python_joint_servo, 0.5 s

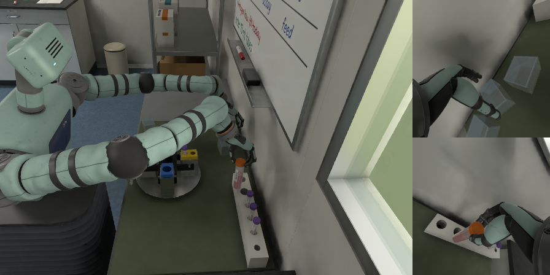R joints 119 37 -94 66 -126 84 -131, 695 -66 201, 0 0 -100, 97 -25 0, 25, tips 12 19 104, 18 57 105, 3 56 105. L joints 75 54 -43 64 90 -72 24, 716 289 88, 0 0 -100, -95 30 0, 80, tips 12 7 104, 18 -86 105, 3 -85 105. Torso joints 157. Base. Camera 520 -719 801, 8 79 -61, 100 -6 4
right.servo_j([2.085, 0.642, -1.642, 1.151, -2.201, 1.469, -2.284])
right.gripper.move(0.025)
right.move_thumb(0.012, 0.019, 0.104)
right.move_index(0.018, 0.057, 0.105)
right.move_middle(0.003, 0.056, 0.105)
left.servo_j([1.310, 0.939, -0.751, 1.119, 1.571, -1.258, 0.416])
left.gripper.move(0.080)
left.move_thumb(0.012, 0.007, 0.104)
left.move_index(0.018, -0.086, 0.105)
left.move_middle(0.003, -0.085, 0.105)
torso.move(0.157)
base.move(0.000, 0.000, 0.000)

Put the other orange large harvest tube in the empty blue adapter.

right.servo_j([2.233, 0.792, -1.625, 1.649, -2.252, 1.681, -2.045])
right.gripper.move(0.011)
right.move_thumb(0.014, 0.039, 0.098)
right.move_index(0.018, 0.044, 0.101)
right.move_middle(0.004, 0.051, 0.103)
left.servo_j([1.312, 0.941, -0.751, 1.122, 1.572, -1.260, 0.418])
left.gripper.move(0.079)
left.move_thumb(0.012, 0.007, 0.105)
left.move_index(0.018, -0.086, 0.106)
torso.move(0.156)
